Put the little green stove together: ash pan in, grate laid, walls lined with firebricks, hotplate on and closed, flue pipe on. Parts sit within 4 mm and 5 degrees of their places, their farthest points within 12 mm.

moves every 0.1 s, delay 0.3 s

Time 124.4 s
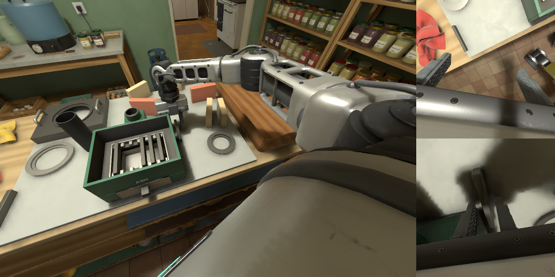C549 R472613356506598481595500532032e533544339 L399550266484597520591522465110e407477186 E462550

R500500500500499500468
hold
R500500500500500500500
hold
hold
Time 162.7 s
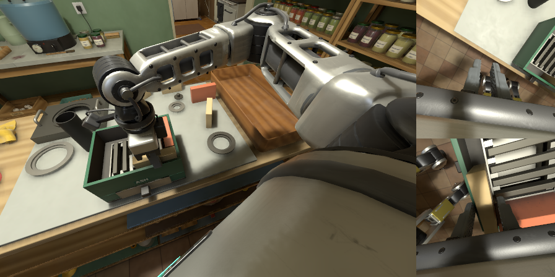C549 R469587304500600500467500594038e531527340 L398550266484597521578500562017e387509186 E462550

R510485520500517500500e520490502
R515492531500525500500
R519498537500529500500
R520501538500530500500
R519503538500531500500
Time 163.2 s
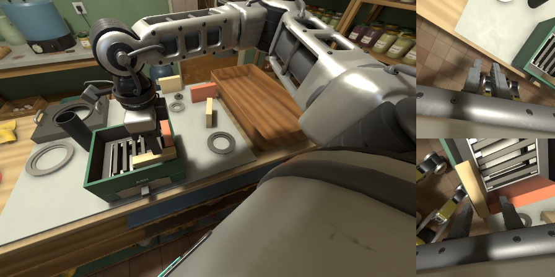C549 R472576310500600500484500599046e536522341 L398550266484597521578500562017e387509186 E462550

R519505539500531500500
R519506539500530500500
R519505538500530500500
R519505538500531500500e520499496
R519506538500531499500e516500497
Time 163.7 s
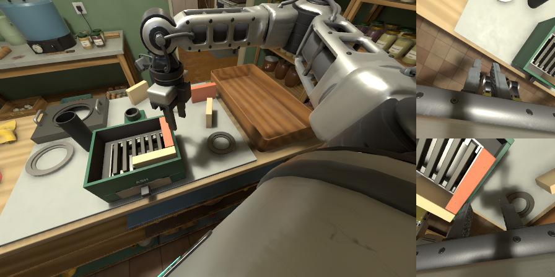C549 R482577331500600500540500592046e552523341 L398550266484597521578500562017e387509186 E462550

R519505539501530500500
R520506538501530500500
R520507538500531500500
R519507538500531500500
R518509538500530500500
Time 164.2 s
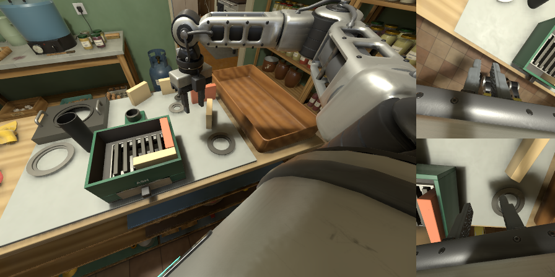C549 R492581351500600500583500556046e563525339 L398551266484596521578500562017e387509186 E462550

R518512536501528500500
R513514527501521500500
R509514517500513500500
R503508508500506500500
R501503502
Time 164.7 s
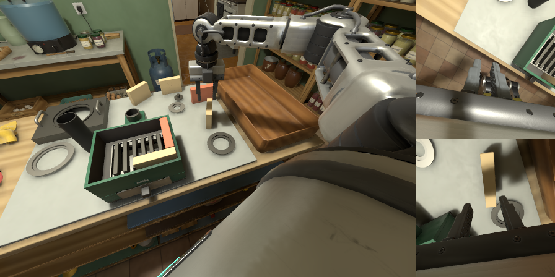C549 R503586371500600500600500504046e567528338 L398551266484597521578500562017e387509186 E462550

hold
hold
R500508500
R500517500500501500500
R501523499
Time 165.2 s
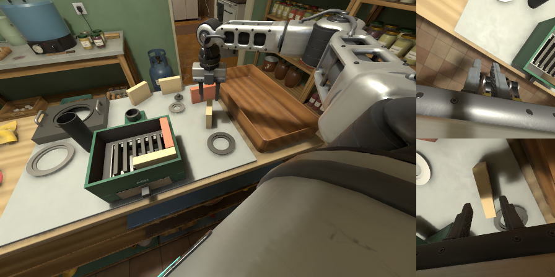C549 R504589374500600500600500496046e567529338 L398551266484597521578500562017e387509186 E462550

R501523500
R500520500
R499515500
R500508500
hold
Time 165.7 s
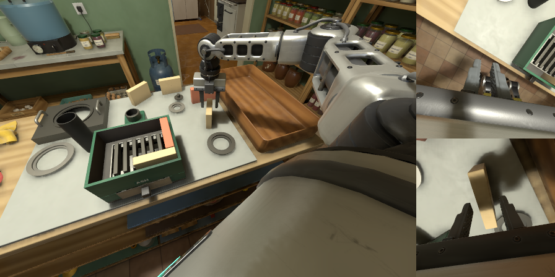C549 R504599374500600500600500495046e566532338 L398551266484597521578500562017e387509186 E462550

hold
R500500500500500500460
R500500500500500500460
R500500500500500500462
hold
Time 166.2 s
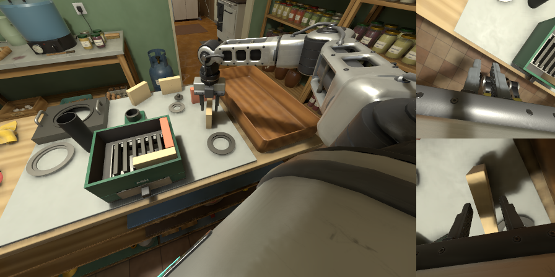C549 R504602374500600500600500495046e566534338 L398551266484597521578500562017e387509186 E462550

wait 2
R500490500
R500478500e502489500 Le501500500
R498462499501499500500
R496452495500497500500
R492448490500493500500
R488450485500489500500
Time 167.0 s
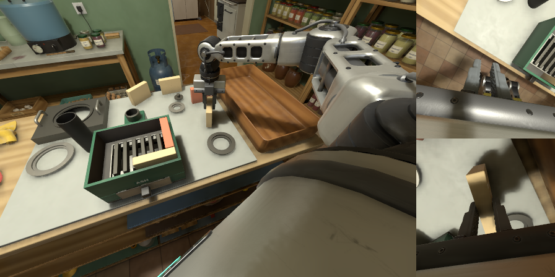C549 R504600374500600500600500495024e566532338 L398551266484597520578500562017e387509186 E462550

R483456478500485500500
R479464473500482500500
R477474471500479500500
R476483470500478500500
R476490469500478500500e485492502
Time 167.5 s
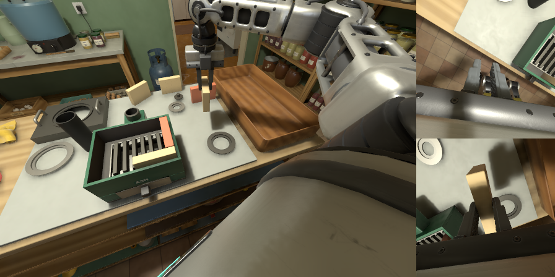C549 R499573367500600500599500511024e565523338 L398550266484597521578500562017e387508186 E462550

R476494469500478500500e483492502
R476496469500479500500e482494502
R476497469500479500500
R477497469500478500500
R477496469500478500500
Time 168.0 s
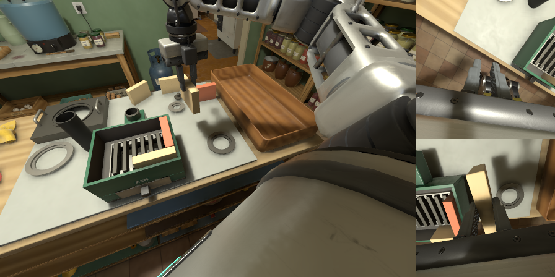C549 R487564351500600501587499549024e557519339 L398550266484597520578500562017e387508186 E462550

R476496469499478500500
R476496469499478500500
R476497469500479500500
R476497469500479500500
R476496469500478500500e471494495
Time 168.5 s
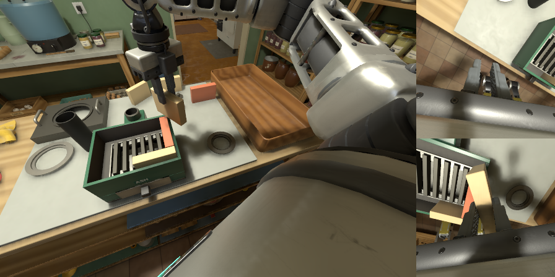C549 R475563336500600501564499577024e545517340 L398550266484597521578500562017e387508186 E462550

R477496469500478500500e472494494
R477496469500478500500e469495492
R476497469500479500500e469497491
R476497469500479500500e468498489
R476498469500478500500e470498488
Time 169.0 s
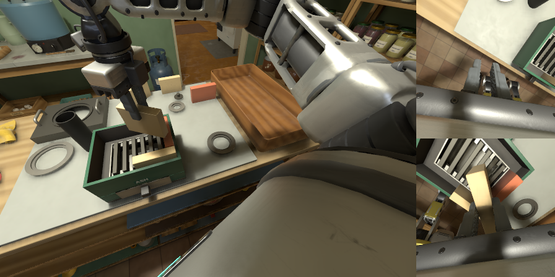C549 R461562318501600500524499597024e530515338 L398550266484597521578500562017e387508186 E462550

R477501469500478500500
R478503471500479501500
R482507477500484501500
R488509485500490500500
R495506493500495500500
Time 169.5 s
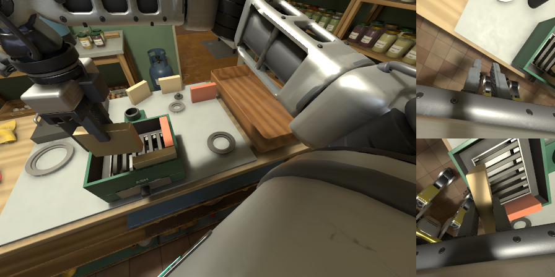C549 R448561301501600501483499599024e512514332 L398550266484597521578500562017e387508186 E462550

hold
hold
R500499500
R500500500
R500505502499500500500
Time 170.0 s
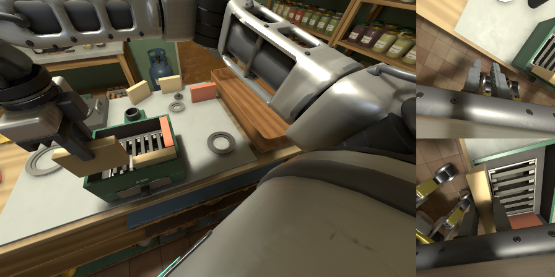C549 R443565294500600501466499594024e506516329 L398550266484597521578500562017e387508186 E462550

R500511503
R500517502
R500522500
R500525499
R501526499
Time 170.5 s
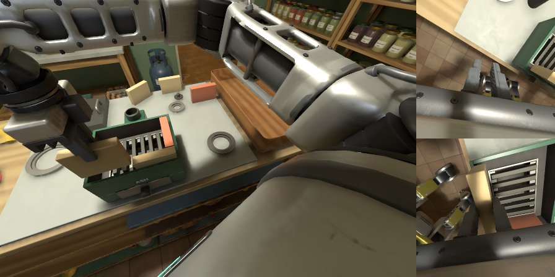C549 R443567295500600500466500594024e506518329 L398550266484597521578500562017e387508186 E462550

R501524499
R500521500
R500516500
R501512499
R500506499
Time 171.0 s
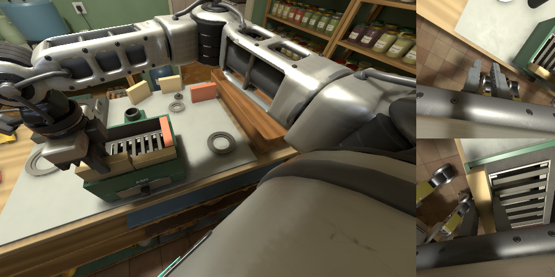C549 R443581295500600500466500594024e506525330 L398550266484597521578500562017e387508186 E462550

hold
hold
R500502500500500499514
hold
R500501500
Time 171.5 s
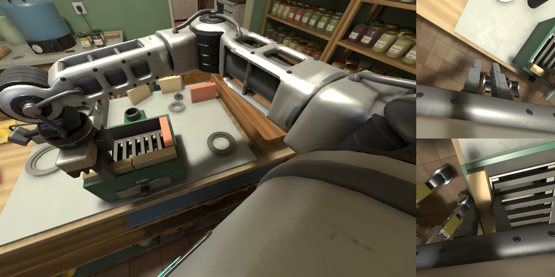C549 R443586295500600500466500594024e505527330 L398550266484596521578500562017e387508186 E462550

hold
R500498500
R500490500
R501481501500501501500
R504476504500503501500
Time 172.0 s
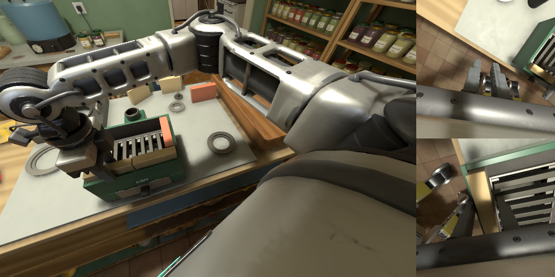C549 R443587295501600500466500594038e505528330 L398550266484597521578500562017e387508186 E462550

R510478508500506500508
R522483516500513500500
R535489525500520500500e538490517
R542494530500524500500
R544498532500525500500
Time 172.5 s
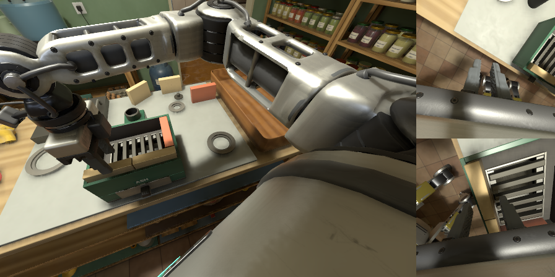C549 R445578296500600500471500596046e508523331 L398550266484597521578500562017e387508186 E462550

R544501532500526500500
R544502532501526500500
R545502532501526500500
R545502532500526501500
R544502532500526501500e554501495
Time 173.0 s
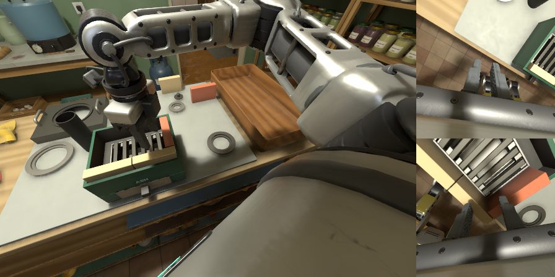C549 R468575313499600500518500598046e533521340 L398550266484597521578500562017e387508186 E462550

R544502532500525500500
R545502531500526500500
R547503529500526501500
R548502527500527501500
R548502525500527501500
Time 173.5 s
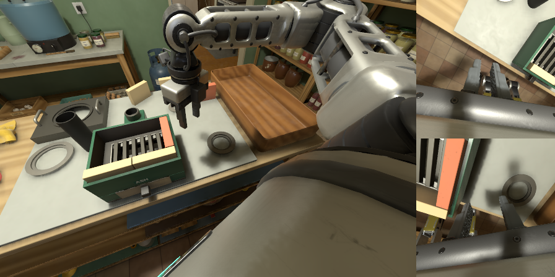C549 R490576329498600501558500582046e562523339 L398550266484597521578500562017e387508186 E462550

R549502522500528501500
R551502519500528501500
R552502516500529501500
R553502514499529501500
R553502511499529501500
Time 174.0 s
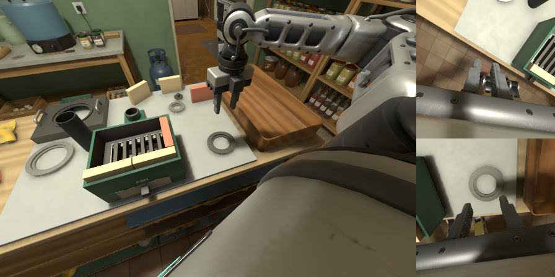C549 R516577343496600502590502543046e588527327 L398550266484597521578500562017e387508186 E462550

R554502508500529501500
R554502505500529501500e524509461
R554502502499528501500e521511462
R554503499499528501500e519510460
R554503496499528501500e516508460
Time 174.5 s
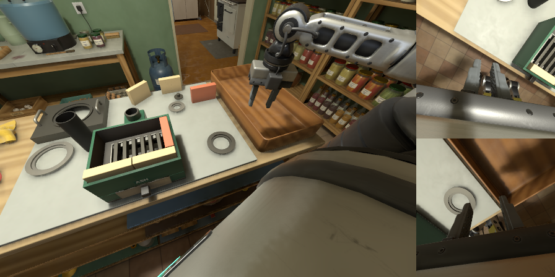C549 R547578350495600504599505485046e607531308 L398550266484597521578500562017e387508186 E462550

R554502493499528502500e512508461
R554502492499528502500
R553502490499527501500
R553502489499527501500
R554502489499527502500e503504471
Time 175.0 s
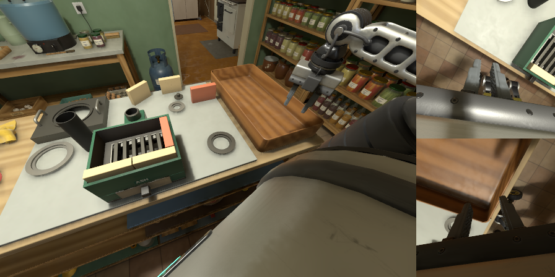C549 R574579348494600505580507441046e616536287 L398550266484597521578500562017e387508186 E462550

R554502490499527502500e501506477
R553502490498528502500e500505482
R553502489498528502500e500501484
R553502489498527501500e500500487
R553502489499527501500e500499492
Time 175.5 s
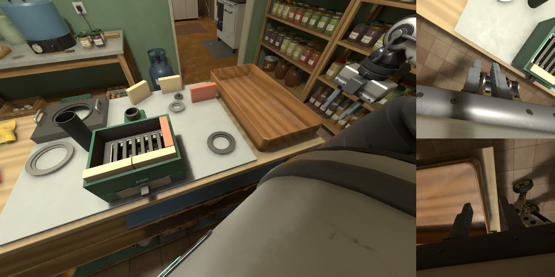C549 R605580342493600506536508407046e619539270 L398550266484596521578500562017e387509186 E462550

R553502489499527502500e500499496
R554502489499527502500e501497502
R553503490498527502500e501495507
R553503490498527502500e501495513
R551506490498526501500e500496515
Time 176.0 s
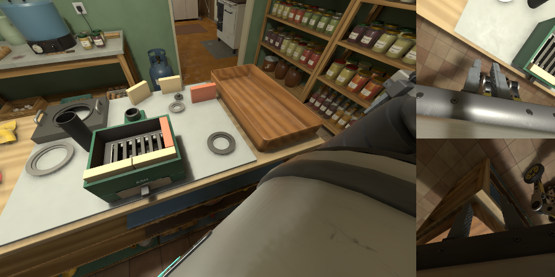C549 R634582336491599507485505401046e619539264 L398550266484596521578500562017e387508186 E462550

R547509491498524501500e500496521
R535512494499518501500
R521512497499510500500
R509508499500504499500
R503503501500501499500
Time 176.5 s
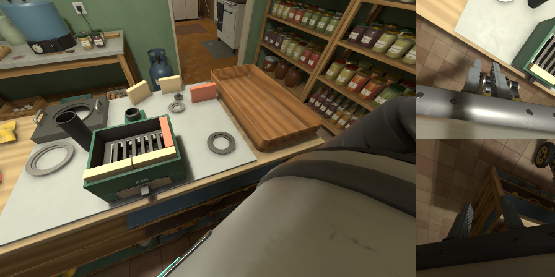C549 R661585330490599507441500419046e619537271 L398550266484597521578500562017e387509186 E462550

hold
hold
hold
hold
B500500502
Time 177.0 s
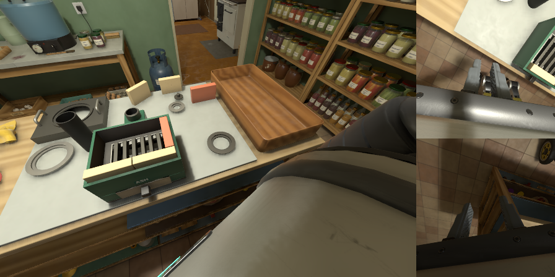C549 R665588330491599507436500423046e618537275 L398550266484597521578500562017e387508186 E462550

B500500509
B500500518
B500500528
R499500501 B500500537
L500500499 B500500546
B500500553
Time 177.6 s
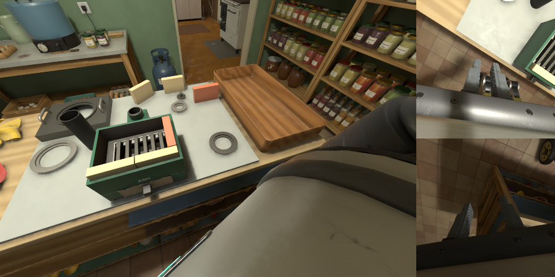C549 R664588330491599507437500423046e618537275 L398550266484597521578500562017e387508186 E462550

B500500560
R499500500 B500500567
R499500501 L499500500 B500500572
L499500499 B500500576
B500500579
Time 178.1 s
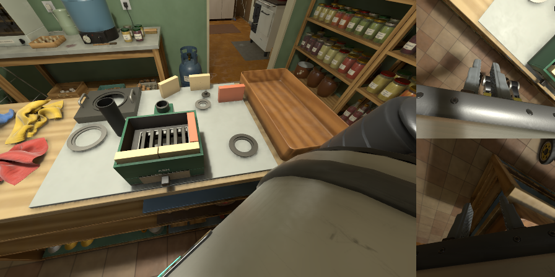C549 R664588330491599507437500423046e618537275 L398550265484597521578500562017e387509186 E462550

B500500582
B500500582
B500500582
B500500580
B500500578
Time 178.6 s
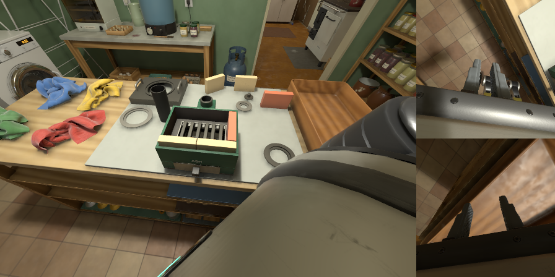C549 R664588330491599507437500423046e617537278 L398550265484596521578500562017e388509181 E462550

B500500574
B500500569
B500500563
B500500556
L500500501 B500500549
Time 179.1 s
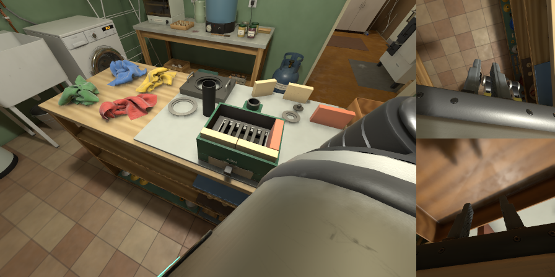C549 R664588330491599507437500423046e617537278 L398550265484596521578500562017e388509182 E462550

R501500499 B500500540
B500500532
L501500500 B500500522
B500500513
R501500499 L501500501
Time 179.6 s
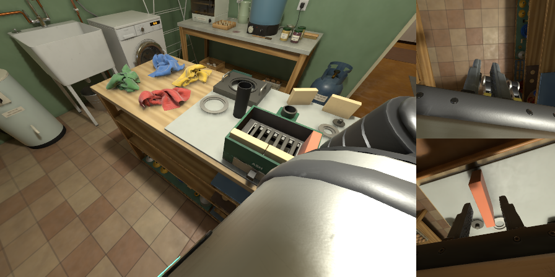C549 R664588330491599507437500423046e618537276 L398550265484596521578500562017e388509184 E462550

hold
hold
hold
R503501497
R506502494500501501500
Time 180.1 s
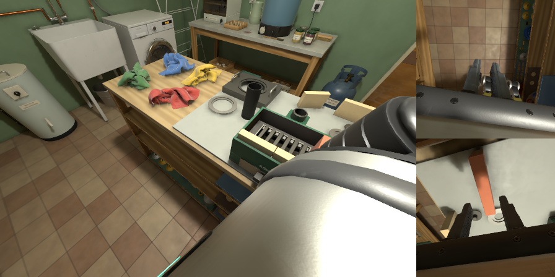C549 R664588330491599507437500423046e618537275 L398550266484597521578500562017e387508186 E462550

hold
R501500499
hold
hold
R500508501
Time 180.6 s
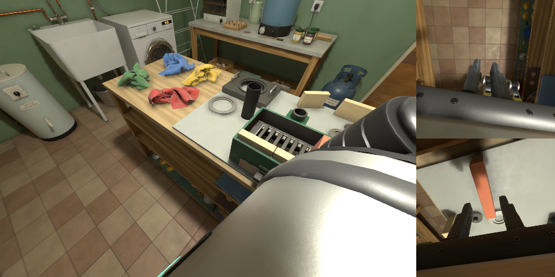C549 R666588328491599508436500423046e618537275 L398550266484597521578500562017e387508186 E462550

R499517502501499500500
R498523502
R498524502
R499521502
R499515501
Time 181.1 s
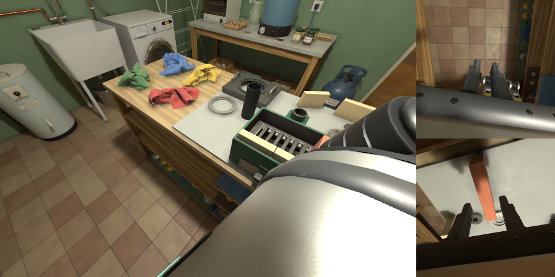C549 R666591329491599508436500423046e618538275 L398550266484597521578500562017e387508186 E462550

R499508501
hold
R500500500
R500500500500500500460
R500500500500500500460
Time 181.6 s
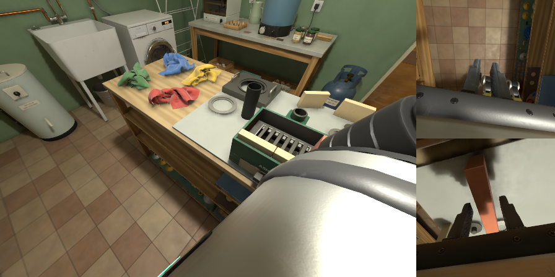C549 R665601330490599508437500423046e618543276 L398550266484597521578500562017e387508186 E462550

R500500500500500500460
R500500500500500500490
R500500500500500500490
R500500500500500500490
hold
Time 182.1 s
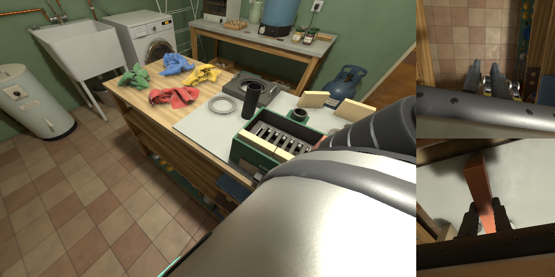C549 R665601330490599508437500423023e618543276 L398550266484597521578500562017e387508186 E462550

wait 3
R500490500
R499478500
R495464500500498499500e504487494
R489454500500496499500e503485489
R479454501500492499500
R468459502500489499500
R459469503500486499500
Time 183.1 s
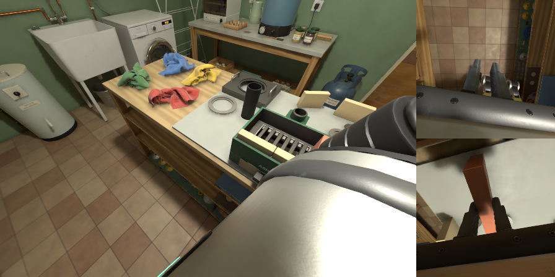C549 R665595330491599508437500423024e618539274 L398550266484597521578500562017e387508186 E462550

R453477503500483500500
R449485503499481500500e500492486
R447489503499481500500e500491489
R446492503500481500500e500495494
R447492504500481500500
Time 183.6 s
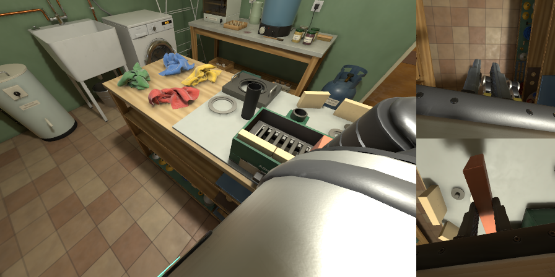C549 R647574331492599506456501410024e619534264 L398550266484597521578500562017e387509186 E462550

R447492504500481500500e500490502
R447492504499481500500e500487505
R446492504499481500500
R446492504500481501500
R447491504500481501500e500491517
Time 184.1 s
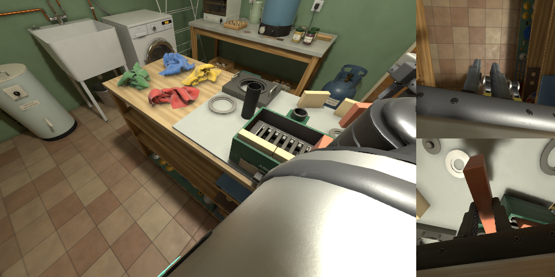C549 R619570332492600502490501401024e619530261 L398550266484597521578500562017e387508186 E462550

R448492504499481501500e499486522
R447492504499481501500e499492526
R447492504500481501500
R447492504500481501500
R447492503499481501500
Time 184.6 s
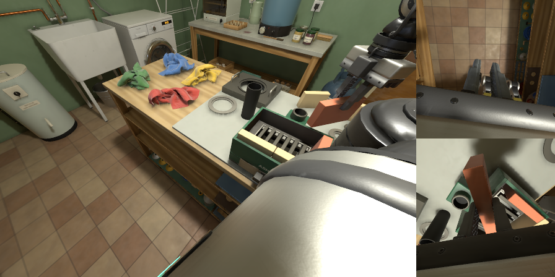C549 R591566334492600497525499403024e619524269 L398550266484596521578500562017e387508186 E462550

R447492503499481501500
R448493503499481502500
R450496503499482502500
R454500503500484502500
R465505502500488501500
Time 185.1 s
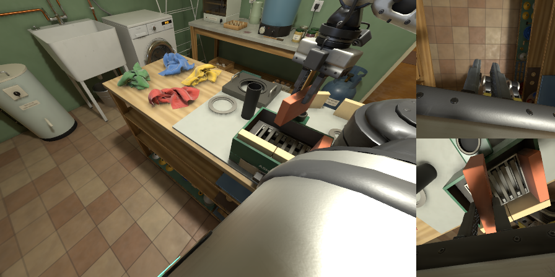C549 R565563336493600494554499416024e615524290 L398550266484597521578500562017e387509186 E462550

R479508501500492501500
R491505501
hold
R500499500500500500500
hold
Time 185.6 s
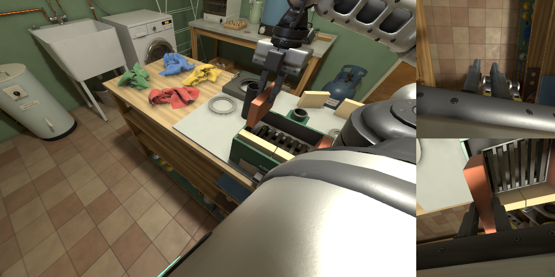C549 R541564337493599490576499435024e607527308 L398550266484597521578500562017e387508186 E462550

hold
R502504499
R503511498
R502518499
R500523500
R499525500
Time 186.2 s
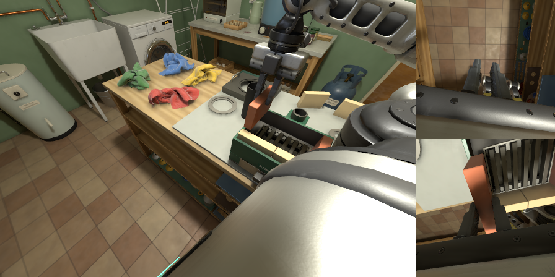C549 R541565338492599490577500436024e607527308 L398550266484597521578500562017e387509186 E462550

R500525500
R500523500
R500520500
R499516500
R500512500
